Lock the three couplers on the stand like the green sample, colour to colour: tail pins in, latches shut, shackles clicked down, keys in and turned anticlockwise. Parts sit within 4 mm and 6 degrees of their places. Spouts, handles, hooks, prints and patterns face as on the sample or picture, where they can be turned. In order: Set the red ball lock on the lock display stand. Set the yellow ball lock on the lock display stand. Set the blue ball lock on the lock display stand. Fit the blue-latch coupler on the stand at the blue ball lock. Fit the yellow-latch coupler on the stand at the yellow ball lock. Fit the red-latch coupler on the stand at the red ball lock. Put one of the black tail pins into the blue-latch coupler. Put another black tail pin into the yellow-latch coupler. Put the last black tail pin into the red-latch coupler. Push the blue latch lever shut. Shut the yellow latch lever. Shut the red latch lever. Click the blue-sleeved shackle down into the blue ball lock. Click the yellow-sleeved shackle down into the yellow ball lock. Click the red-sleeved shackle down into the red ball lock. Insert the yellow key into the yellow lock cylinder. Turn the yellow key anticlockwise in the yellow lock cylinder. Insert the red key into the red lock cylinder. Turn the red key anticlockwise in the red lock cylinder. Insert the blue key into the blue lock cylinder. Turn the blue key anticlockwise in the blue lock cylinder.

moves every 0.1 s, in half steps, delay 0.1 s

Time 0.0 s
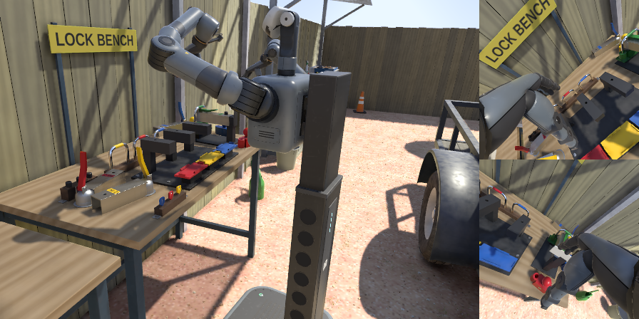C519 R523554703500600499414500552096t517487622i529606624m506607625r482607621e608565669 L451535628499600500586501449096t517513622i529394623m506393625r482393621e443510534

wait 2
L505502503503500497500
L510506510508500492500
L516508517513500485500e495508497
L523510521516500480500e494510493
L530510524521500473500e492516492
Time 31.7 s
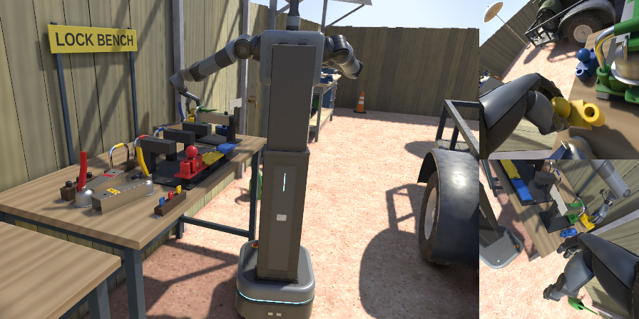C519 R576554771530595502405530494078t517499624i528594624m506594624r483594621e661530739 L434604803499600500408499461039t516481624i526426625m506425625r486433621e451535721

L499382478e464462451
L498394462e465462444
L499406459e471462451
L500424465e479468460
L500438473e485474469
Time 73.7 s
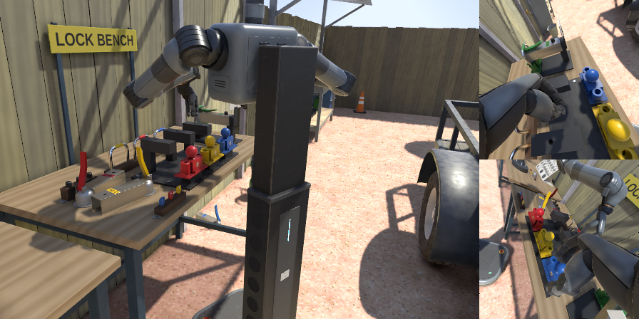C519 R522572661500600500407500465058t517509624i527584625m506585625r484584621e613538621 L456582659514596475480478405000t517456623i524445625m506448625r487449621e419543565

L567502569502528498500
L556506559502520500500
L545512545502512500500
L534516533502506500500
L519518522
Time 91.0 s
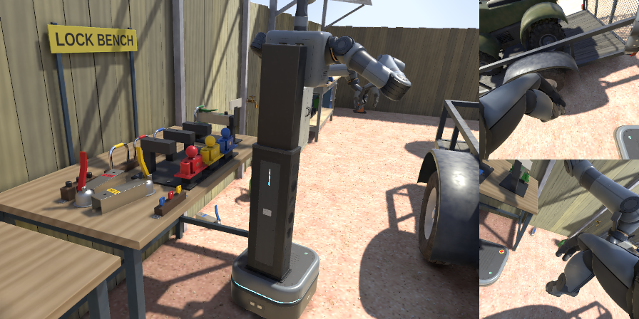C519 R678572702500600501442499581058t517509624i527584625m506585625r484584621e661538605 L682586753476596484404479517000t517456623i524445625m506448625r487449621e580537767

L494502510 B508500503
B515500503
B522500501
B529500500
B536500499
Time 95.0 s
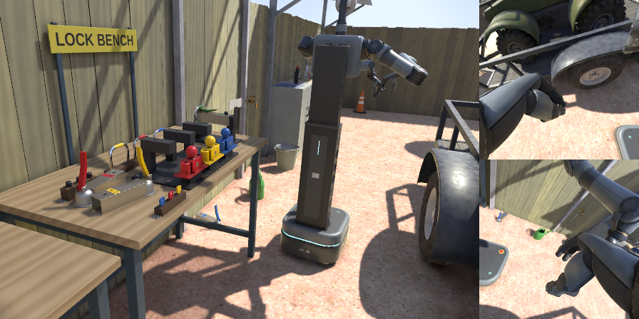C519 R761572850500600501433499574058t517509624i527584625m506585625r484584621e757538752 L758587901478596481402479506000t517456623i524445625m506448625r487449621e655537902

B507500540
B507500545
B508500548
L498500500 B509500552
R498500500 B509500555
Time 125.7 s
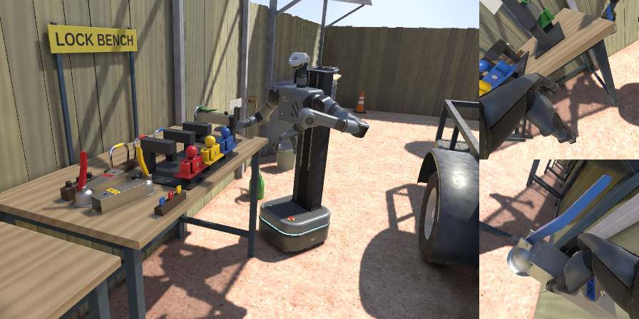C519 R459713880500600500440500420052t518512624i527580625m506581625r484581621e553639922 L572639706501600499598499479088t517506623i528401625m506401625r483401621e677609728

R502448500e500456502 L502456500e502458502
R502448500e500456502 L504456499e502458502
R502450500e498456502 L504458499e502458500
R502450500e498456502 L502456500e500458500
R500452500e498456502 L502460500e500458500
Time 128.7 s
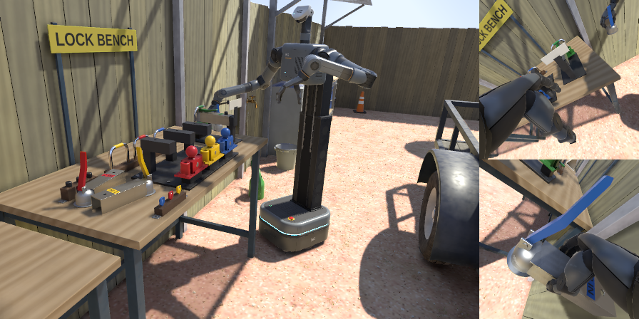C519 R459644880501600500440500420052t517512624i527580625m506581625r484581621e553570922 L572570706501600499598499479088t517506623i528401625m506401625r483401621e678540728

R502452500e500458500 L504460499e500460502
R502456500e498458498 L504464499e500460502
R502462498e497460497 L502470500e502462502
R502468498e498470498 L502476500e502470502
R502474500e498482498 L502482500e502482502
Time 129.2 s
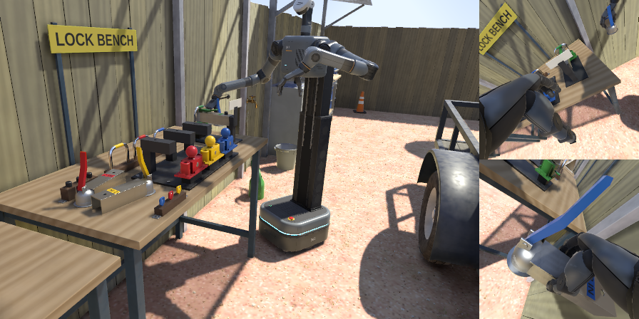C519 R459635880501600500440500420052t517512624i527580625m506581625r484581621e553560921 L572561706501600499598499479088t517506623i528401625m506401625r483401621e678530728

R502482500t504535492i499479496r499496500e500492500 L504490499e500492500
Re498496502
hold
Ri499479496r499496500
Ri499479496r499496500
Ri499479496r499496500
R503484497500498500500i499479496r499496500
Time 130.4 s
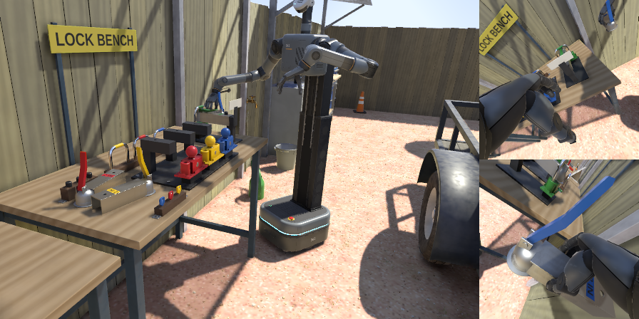C519 R462616872500600500456500410052t518512624i527580625m506581625r484580621e553554925 L573560706501600499598499479088t517506623i528401625m506401625r483401621e678529728

R519392457500454498500i499479496r499496499
R519396459500448498500t503535491i499479496r499496500
R518400461500446500500i499479496r499496500
R518400461500444500500i499479496r499496500
R518402461500446498500i499479496r499496500
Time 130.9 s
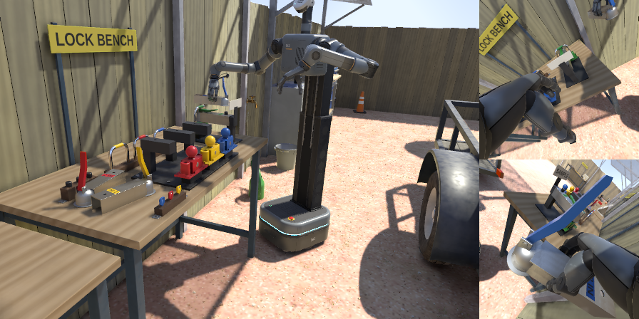C519 R466593862500600500498500400052t518512624i527580625m506581625r484581621e541545927 L572560706501600499598499479088t517506623i528401625m506401625r483401621e678529728

R518400461498446498500i499479496r499496500
R519398459498446498500i499479496r499496500
R519398459500448498500i499479496r499496500
R518398461500452500500i499479496r499496500
R516406464500462500500i499479496r499496499
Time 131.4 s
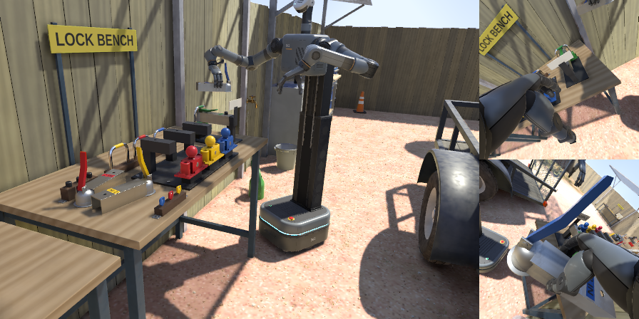C519 R470568851500600499545499411052t518512624i527581625m506581625r484581622e527537921 L572560706501600499598499479088t517506623i528401625m506401625r483401621e678529728

R517412465500470498500i499479496r499495499
R516424472500478498500i499479496r499496499e465466481
R512438479500486500500i499479496r499496500e474458494
R509454486500492500500i499479496r499496500e483466498 L502498502
R508468490i499479496r499496500e491484496
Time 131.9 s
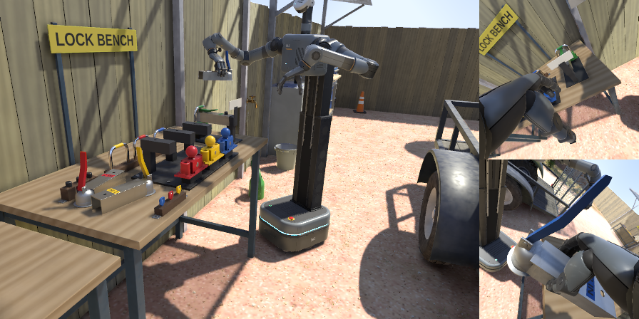C519 R473551844500600499561499421052t518512624i527580625m506581625r484581621e518528917 L572560706501600499598499479088t517506623i528401625m506401625r483401621e678529728

R505482495t502535492i499479496r499496500e495494497
Ri499479496r499496500
Ri499479496r499496500
Ri499479496r499496500
Ri499479496r499496499
Ri499479496r499495499
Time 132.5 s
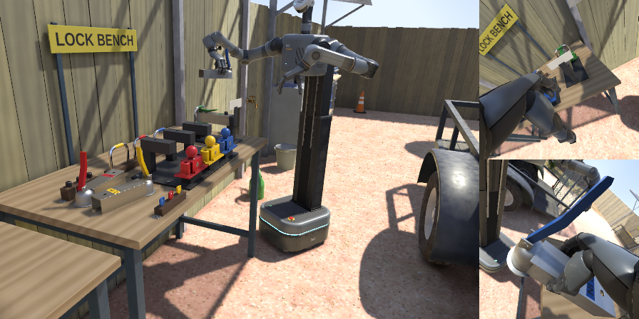C519 R473550843501600499561499421052t517512624i527580625m506581625r484581622e518528916 L572560706501600499598499479088t517506623i528401625m506401625r483401621e678529728

R504490501i499479496r499496499
R506490501t503535491i499479496r499496500
Ri499479496r499496500
Ri499479496r499496500
Ri499479496r499496500
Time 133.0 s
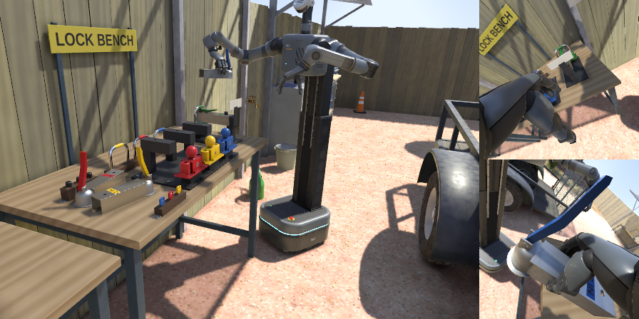C519 R474550843501600499561499421052t517512624i527580625m506581625r484581621e518528917 L572560706501600499598499479088t517506623i528401625m506401625r483401621e678529728

Ri499479496r499496500
Ri499479496r499496500 B500500503
Ri499479496r499496500 B500500510
Ri499479496r499496500 B500500520
R503492497i499479496m500489498r499496500 B500500531
R505490495502498500500i499479496r499496499 L505500497 B500500540
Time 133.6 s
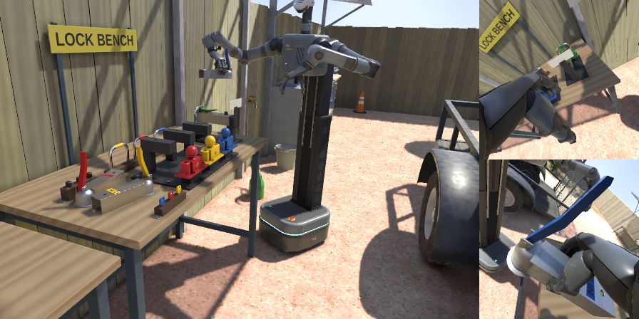C519 R474550836501600499565498424052t517512624i527580625m506581625r484581622e514528911 L579560704501600499599499484088t517506623i528401625m506401625r483401621e683529731

R505490495i499479496r499495499 L507500496 B500500548
Ri499479496r499496499 B500500554
R504494499500500500500i499479496r499496500 B500500560
Ri499479496r499496500 B500500566
R504492501i499479496r499496500 L504498501500498500500 B500500573
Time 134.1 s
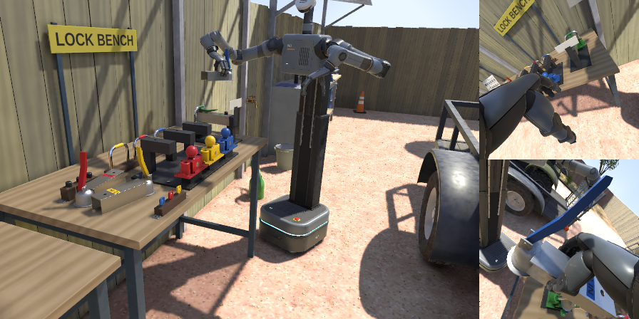C519 R478550805501600499580499440052t517512624i527580625m506581625r484581621e501528887 L609560698501600499600499505088t517506623i528401625m506401625r483401621e704529747

Ri499479496r499496500 B500500577
Ri499479496r499496500 B500500580
R506490499i499479496r499496500 B500500581
Ri499479496r499496500 L505500503 B500500582
Ri499479496r499495499 B500500583
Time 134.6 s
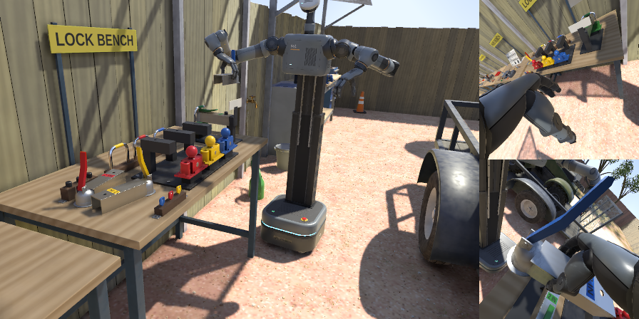C519 R494550764501600500594499467052t517512624i527580625m506581625r484581622e492527850 L651560701501600500594499535088t517506623i528401625m506401625r483401621e728529776

Ri499479496r499495499 B500500581
Ri499479496r499496499 B500500578
Ri499479496r499496500 B500500574
Ri499479496r499496500 B500500570
Ri499479496r499496500 B500500565
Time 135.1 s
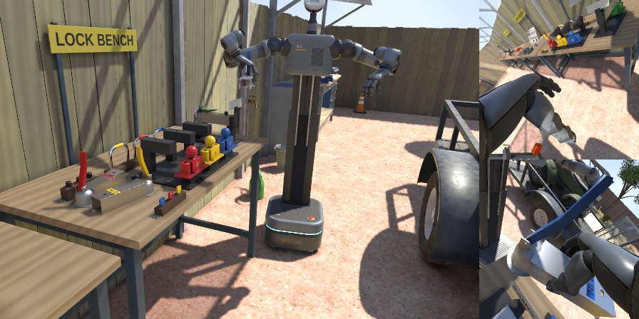C519 R521550731501600500600499495052t517512624i527580625m506581625r484581621e494528813 L689560716501600500580499560088t517506623i528401625m506401625r483401621e741529810

Ri499479496r499496500 B500500558
R499492504i499479496r499496500 L500498502 B500500550
Ri499479496r499496500 B500500542
Ri499479496r499496500 L498498502 B500500534
Ri499479496r499495499 L498500502 B500500525
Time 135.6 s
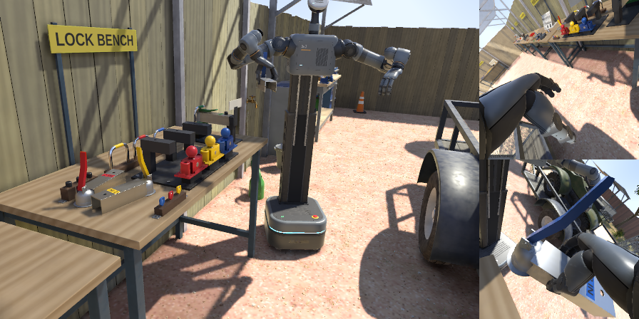C519 R543550715501600501599499514052t517512624i527581625m506581625r484581622e501527790 L711560731501600500567499575088t517506623i528401625m506401625r483401621e745529832

Ri499479496r499495499 L498500500 B500500515
R497492505i499479496r499495499 B500500506
Ri499479496r499496500 B502500500
Ri499479496r499496500 L498498502 B505500498
Ri499479496r499496500 B509500497
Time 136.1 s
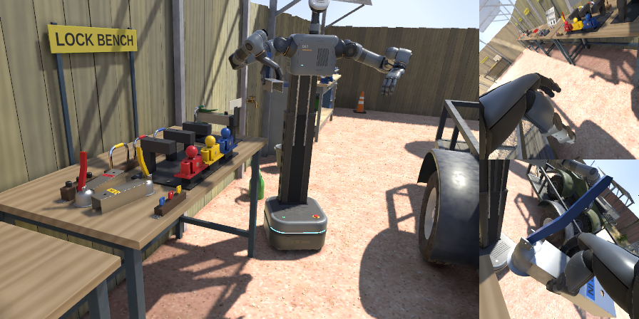C519 R545549713501600500599499516052t517512624i527580625m506581625r484581621e503527787 L713560732501600500565499576088t517506623i528401625m506401625r483401621e745529834

Ri499479496r499496500 L502500500500502500500 B513500495
R503494497i499479496r499496500 B518500494
Ri499479496r499496500 B522500493
Ri499479496r499496500 B525500492
Ri499479496r499495499 B529500490
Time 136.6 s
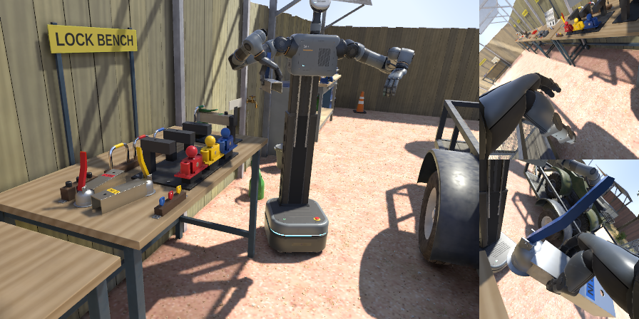C519 R543550704501600500599499514052t517512624i527580625m506581625r484581622e502527779 L711560720501600500568499574088t517506623i528401625m506401625r483401621e745529822

Ri499479496r499495499 B533500489
Ri499479496r499496499 B536500488
Ri499479496r499496500 B539499487
Ri499479496r499496500 B543499486
Ri499479496r499496500 B547499487
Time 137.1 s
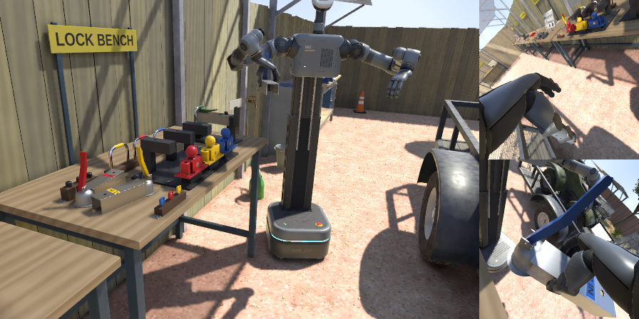C519 R538549688501600500600499509052t517512624i527580625m506581625r484581621e500527764 L706560695501600500571499570088t517506623i528401625m506401625r483401621e746529795

Ri499479496r499496500 B550500487
Ri499479496r499496500 B552499485
Ri499479496r499496500 B555499482
Ri499479496r499496500 B558499481
Ri499479496r499496499 B561499483
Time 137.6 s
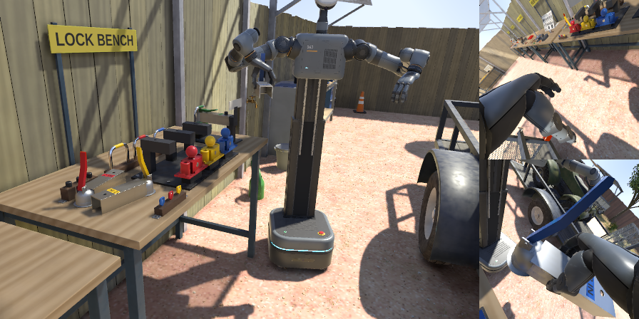C519 R529549661501600500600499502052t517512624i527580625m506581625r484581622e497527742 L698560657501600500576499565088t517506623i528401625m506401625r483401621e744529758

Ri499479496r499495499 B563499482
Ri499479496r499496499 B566499480
Ri499479496r498496500 B567499479
R501492504i499479496r498496500 L500500502 B569499479
Ri499479496r498496500 B570498479
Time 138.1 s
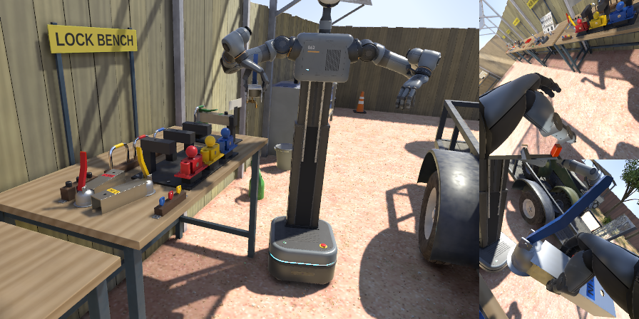C519 R518550635501600500600499496052t517512624i527580625m506581625r484581621e491527716 L686560619501600500580499560088t517506623i528401625m506401625r483401621e738529713

Ri499479496r498496500 B572498478
Ri499479496r498496500 B572498478
Ri499479496r498496500 B574498479
Ri499479496r498496500 B574498479
Ri499479496r498496500 B576498478
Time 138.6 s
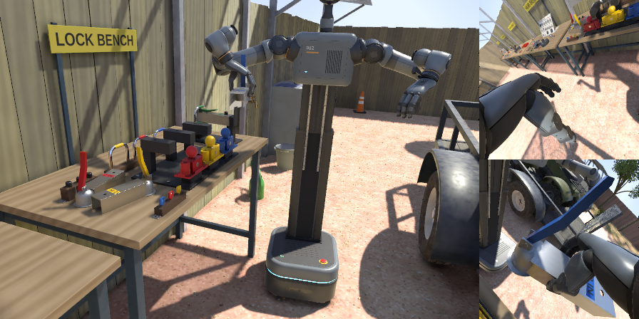C519 R502550604501600500599499487052t517512624i527580625m506581625r484581622e482527688 L668560574501600500585499553088t517506623i528401625m506401625r483401621e728529663

Ri499479496r498496500 B575499479
Ri499479496r498496499 B574498478
Ri499479496r498496499 B574498477
Ri499479496r498496499 B575498477
Ri499479496r498496500 B575499480
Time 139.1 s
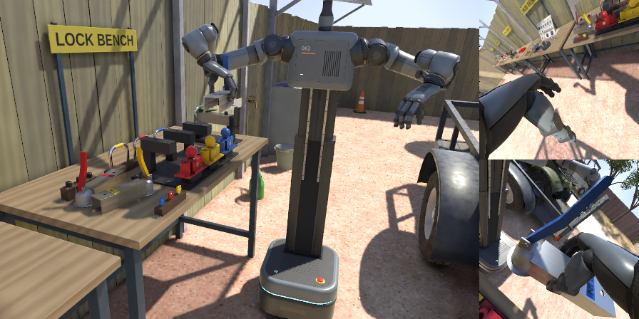C519 R483550575501600500598499478052t517512624i527580625m506581625r484581621e471527659 L646560530501600500589499545088t517506623i528401625m506401625r483401621e714529614

Ri499479496r498496500 B574499479
R502494498i499479496r498496500 L502500498 B571498477
Ri499479496r498496500 B570498477
Ri499479496r498496500 B570498479
Ri499479496r498496500 B567499482
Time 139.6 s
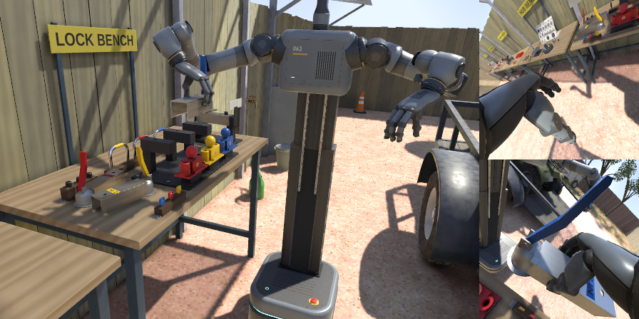C519 R462550547501600500595499470052t517512624i527580625m506581625r484581621e458527633 L621560489501600500593499538088t517506623i528401625m506401625r483401621e696529567

Ri499479496r498496500 B566499482
Ri499479496r498496500 L505500503 B564499481
R504492499i499479496r498496500 B561499481
Rt504535492i499479496r498496500 B559499482
Ri499479496r498496499 B556499483
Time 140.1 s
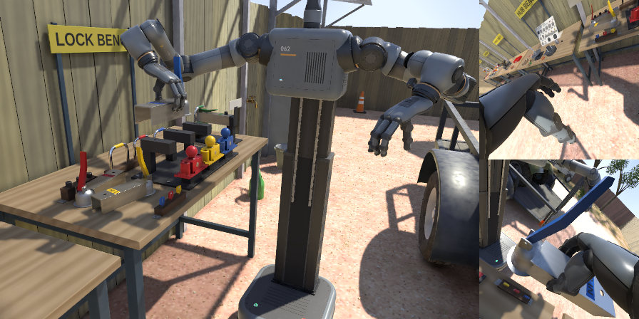C519 R443550524501600500593499464052t517512624i527580625m506581625r484581622e444527610 L597560456501600500595499531088t517506623i528401625m506401625r483401621e677529528

Ri499479496r498496499 B553499483
Ri499479496r498496500 B551499485
Ri499479496r498496500 B548499486
Ri499479496r498496500 B544499487
Ri499479496r498496500 B540499488
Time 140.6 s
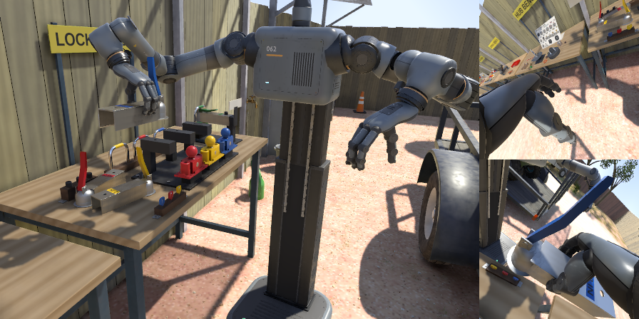C519 R424550507501600500591499457052t518512624i527580625m506581625r484581622e432528594 L574560428501600500597499525088t517506623i528401625m506401625r483401621e660529498

Ri499479496r498496500 B537499490
Ri499479496r498496500 B533499491
Ri499479496r498496499 B530499492
Ri499479496r498496499 B526500494
Rt503535492i499479496r498496500 B523500495
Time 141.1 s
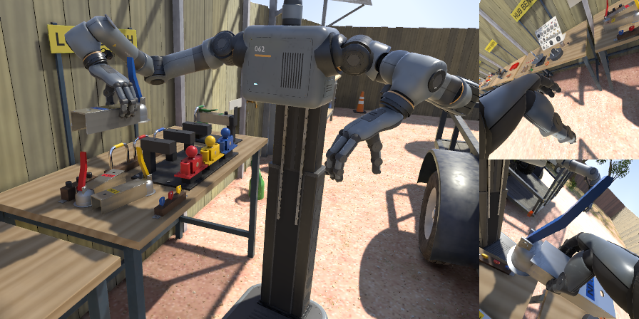C519 R414550498501600500589499455052t518512624i527580625m506581625r484580621e424528583 L561560415501600500598499522088t517506623i528401625m506401625r483401621e648529479

Ri499479496r498496500 B519500495
Ri499479496r498496500 B515500494
Ri499480496r498496500 B510500496
Ri499480496r498496500 B506500497
Rt502535492i499479496r498496500
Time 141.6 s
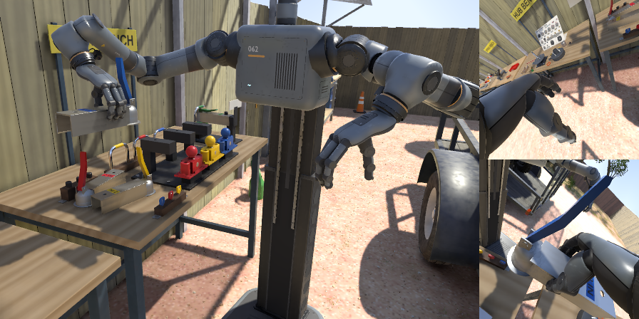C519 R410550493502600500589499454052t518512624i527580625m506581625r484581622e420528578 L556560409501600500598499521088t517506623i528401625m506401625r483401621e643529472

Ri499479496r498496499 L505498503 B501500495
Ri499480496r498496499 B500500490
Ri499480496r498496499 B501500483
Ri499480496r498496500 B502500477
Ri499480496r498496500 B503500472
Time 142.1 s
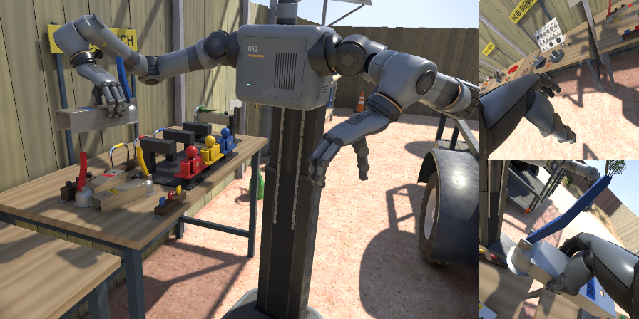C519 R407550500501600500586499449052t517512624i527580625m506581625r484581621e421527583 L548560408501600500599499515088t517506623i528401625m506401625r483401621e639529467

R499492504i499480496r498496500 L498500500 B503500468
R501492504500502500500i499480496r498496500 B504500463
Ri499480496r498496500 L502498502 B504499457
Ri499480496r498496500 B505499452
Ri499480496r498496500 B505499448
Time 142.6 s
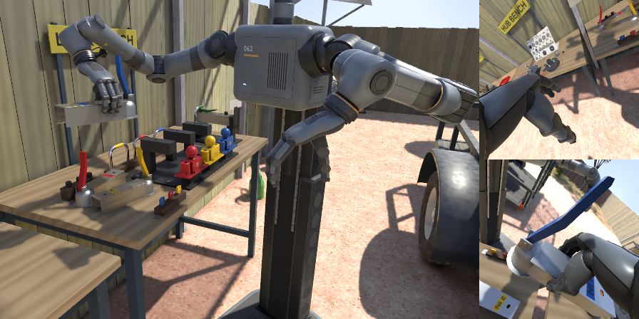C519 R400550521501600499576499435052t517512624i527580625m506581625r484581622e427527600 L524560407501600499600499500088t517506623i528401625m506401625r483401621e624529452

Ri499480496r498496500 B506499443
Ri499480496r498496500 L500500502 B506499439
R503492503i499480496r498496499 B507499435
Ri499480496r498496499 B507499431
Ri499480496r498496499 B507499427
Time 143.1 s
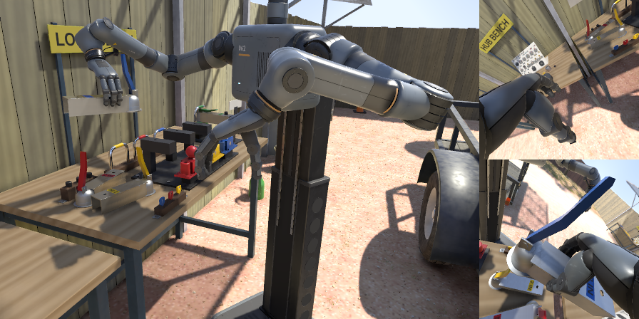C519 R395550551501600499560499420052t517512624i527580625m506581625r484581621e440527624 L491560413501600499597499478088t517506623i528401625m506401625r483401621e597529433

Ri499480496r498496500 L502498502 B507499425
Ri499480496r498496500 B507499423
Ri499480496r498496500 B508499420
Ri499480496r498496500 B508499417
Ri499480496r498496500 B508499416
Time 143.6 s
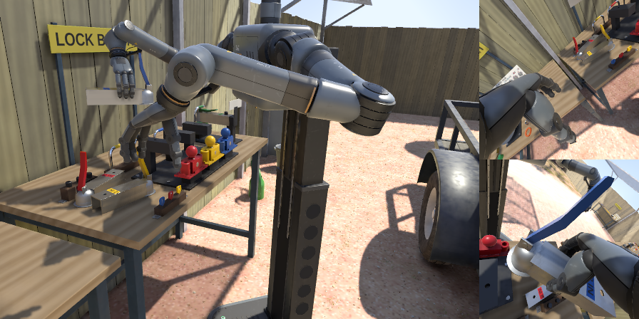C519 R400550597501600499531499405052t517512624i527580625m506581625r484581622e464527649 L446560434501600499585499447088t517506623i528401625m506401625r483401621e557529420

Ri499480496r498496500 B508499416
Rt504535491i500480496r498496500 B508499415
Ri500480496r498496500 B508499416
Ri500480496r498496500 B508499415
R504492499i500480496r498496499 B508498416
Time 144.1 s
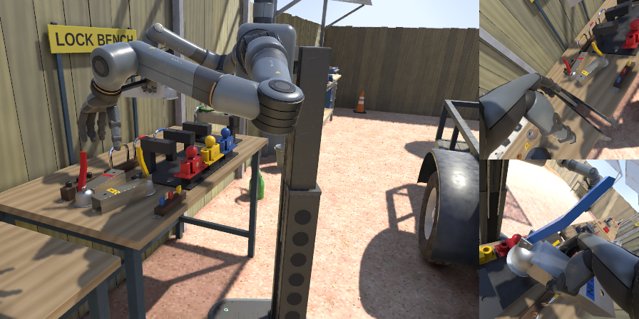C519 R420550637500600499499499400052t518512624i527580625m506581625r484581622e496527666 L411560468500600499564499423088t517506623i528401625m506401625r483401621e512529419

Ri500480496r498496499 B508498417
Ri500480496r498496499 B508498419
Ri500480496r498496500 B508498422
Ri500480496r498496500 B507498424
Ri500480496r498496500 B507498427
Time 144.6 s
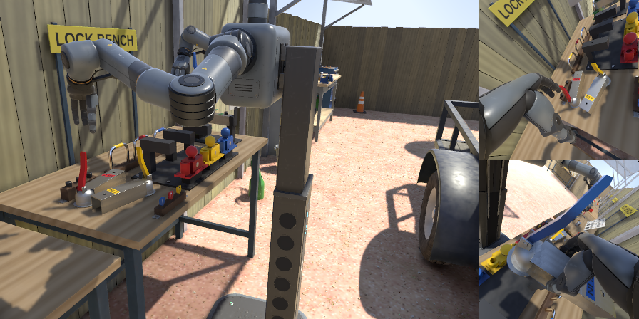C519 R446550665500600498472498404052t518512624i527580625m506581625r484581621e531527672 L391560505500600499540499408088t517506623i528401625m506401625r483401621e470529432

Rt503535492i500480496r498496500 B506498430
Ri500480496r498496500 B506498433
Ri500480496r498496500 B506498436
Ri500480496r498496500 B505498440
R499492496i500480496r498496500 B504498446
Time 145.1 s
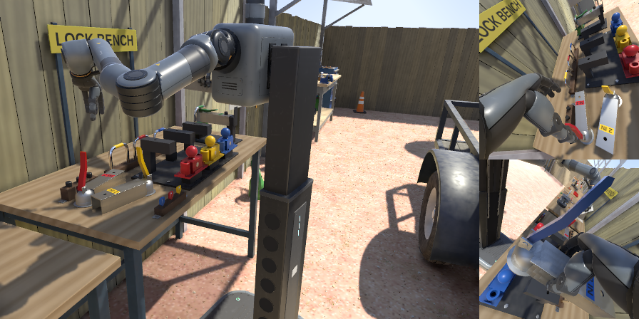C519 R476550684500600499448499414052t518512624i527580625m506581625r484581622e560527669 L383560543500600499516499401088t517506623i528401625m506401625r483401621e441529452

Rt502535491i500480496r498496500 B504498451
Ri500480496r498496499 B504498454
Ri500480496r498496499 L501500494 B504498459
Ri500480496r498496499 B503498465
Ri500480496r498496500 B502498471
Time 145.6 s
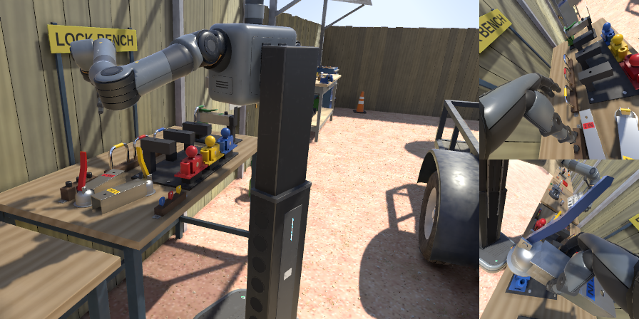C519 R497550691499600499435499424052t517512624i527580625m506581625r484581621e578528663 L382560567499600499499499400088t517506623i528401625m506401625r483401621e425529468

Ri500480496r498496500 B502498476
R499490494i500480496r498496500 L501498494 B502498481
Ri500480496r498496500 B501498487
R497492497i500480496r498496500 L499500494 B500498493
Ri500480496r498496500
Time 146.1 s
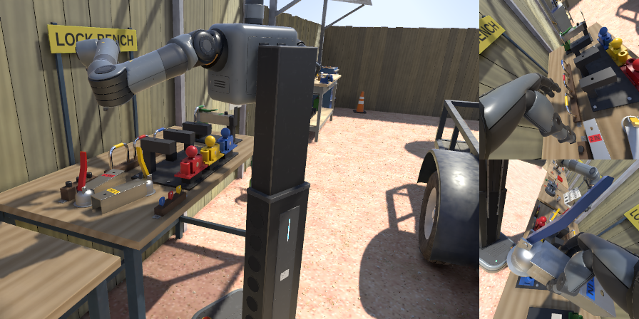C519 R505550693499600499431499428052t517512624i527580625m506581625r484581622e584528660 L383560576499600499493499400088t517506623i528401625m506401625r483401621e420529474

Ri500480496r498496500
Ri500480496r498496500
Ri500480496r498496500
Rt504535491i500480496r498496499
Ri500480496r498496499
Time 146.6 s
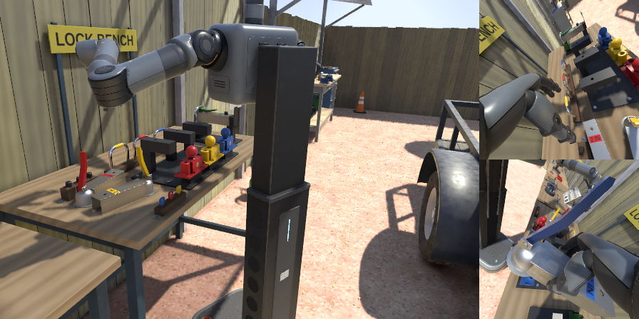C519 R505550693499600499430499428052t517512624i527580625m506581625r484581622e584528659 L383560576499600499493499400088t517506623i528401625m506401625r483401621e420529475

Ri500480496r498496499
Ri500480496r498496500
Ri500480496r498496500
Ri500480496r498496500 B500500500
R490502492500498500500i500480496r498496500
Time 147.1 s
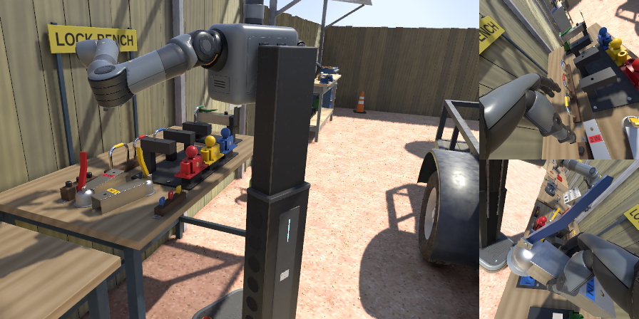C519 R505550693499600499431499428052t518512624i527580625m506581625r484581621e584528659 L384560576499600499493499400088t517506623i528401625m506401625r483401621e420529475

R476520483500494500500i500480496r498496500
R455540475500488498500i500480496r498496500
R440554468500482498500i500480496r498496500
R429566465500474498500i500480496r498496500
R426572461500468498500t502535491i500480496r498496500
